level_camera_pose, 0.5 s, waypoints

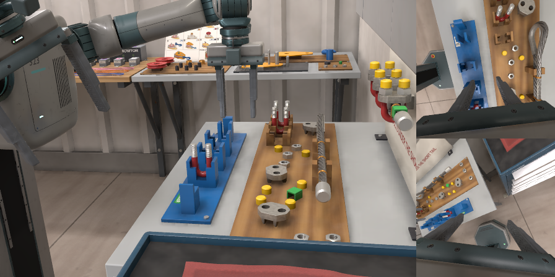R -228 208 687, 31 93 20, -66 36 -66, 128. L 54 319 1113, 0 100 -1, 98 0 -21, 62. Camera 447, -2 33 95, 100 6 0
R443552422531593520434536434128 L513580528500600499598500479062

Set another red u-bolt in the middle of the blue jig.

L545583572500600500598500479066
